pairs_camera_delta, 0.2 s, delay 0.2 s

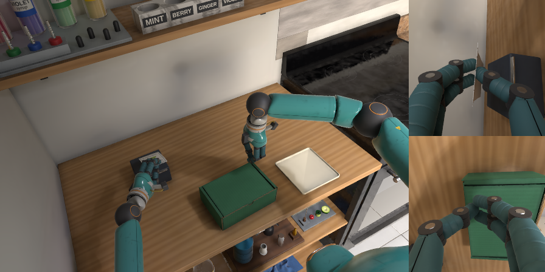R 160 70 1052, 3 68 73, 50 63 -60, 0, tips 0 -6 145, 12 3 146, -12 3 146. L -164 98 1049, 19 -52 83, 19 85 49, 0, tips 0 5 145, 12 -7 146, -12 -7 146. Base. Camera 1799, -8 -73 -68

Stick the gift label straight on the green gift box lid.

R: position x=+0 y=+0 z=+0 thumb thumb_x=+0 thumb_y=+1 thumb_z=-1 index index_x=+0 index_y=-1 index_z=-1 middle middle_x=+0 middle_y=-2 middle_z=+0 | L: position x=+79 y=+2 z=-24 rotation rx=-0.1 ry=-0.7 rz=-0.7 thumb thumb_x=+0 thumb_y=-19 thumb_z=-11 index index_x=+0 index_y=+15 index_z=-7 middle middle_x=+0 middle_y=+15 middle_z=-8 | base forward=+0 left=+0 turn_left=+0.0
